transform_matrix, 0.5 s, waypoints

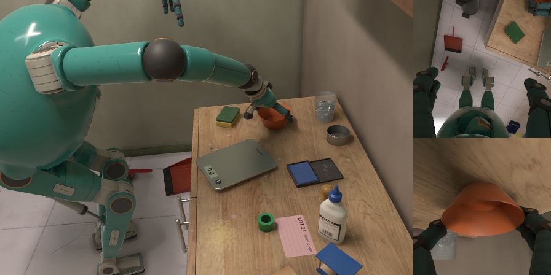R 666 -264 41, 52 24 -82, -42 91 0, 91, tips 0 -55 146, 12 52 147, -12 54 147. L 439 -22 343, 0 0 -100, 0 -100 0, 126, tips 0 75 145, 12 -74 147, -12 -74 147. Camera 199 -1211 738, 19 78 -59, 94 -31 -11
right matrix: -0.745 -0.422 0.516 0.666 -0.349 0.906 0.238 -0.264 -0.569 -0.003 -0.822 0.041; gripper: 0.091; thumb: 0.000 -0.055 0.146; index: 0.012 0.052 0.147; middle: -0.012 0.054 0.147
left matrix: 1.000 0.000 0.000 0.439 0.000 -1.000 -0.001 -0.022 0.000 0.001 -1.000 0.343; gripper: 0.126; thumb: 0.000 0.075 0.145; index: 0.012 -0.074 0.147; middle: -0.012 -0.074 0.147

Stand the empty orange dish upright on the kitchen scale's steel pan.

right matrix: -0.767 -0.357 0.533 0.646 -0.295 0.934 0.201 -0.279 -0.569 -0.003 -0.822 0.091; gripper: 0.076; thumb: 0.000 -0.047 0.146; index: 0.012 0.043 0.148; middle: -0.012 0.045 0.147
